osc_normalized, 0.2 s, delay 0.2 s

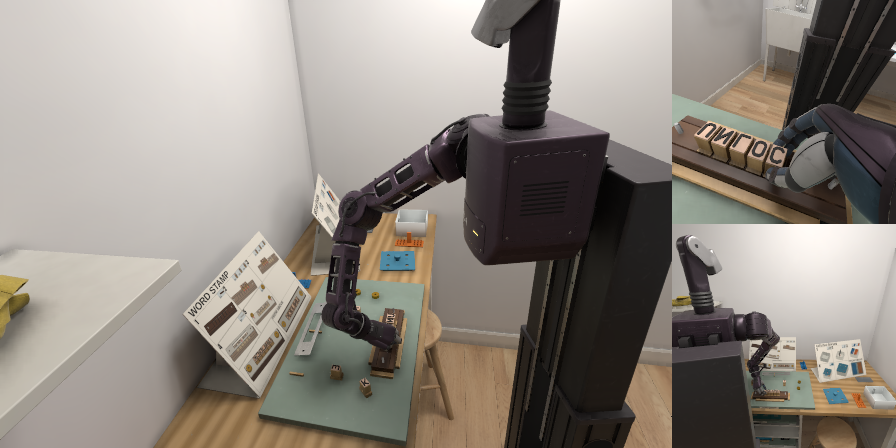R 275 -184 65, -14 -48 -87, -95 31 -2, 20, tips 11 22 105, 20 54 106, 5 55 105, -9 36 47, -18 35 43. Base. Camera 324 617 835, 6 -89 -45, -99 -1 -11

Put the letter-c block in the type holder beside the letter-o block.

[0.011, 0.013, 0.048, 0.002, 0.001, -0.014, -0.03, 0.005, -0.038, 0.000, 0.001, 0.047, 0.000, 0.000, 0.047, 0.001, 0.001, -0.008, 0.026, 0.004, -0.013, 0.013, 0.000, 0.000, 0.000]
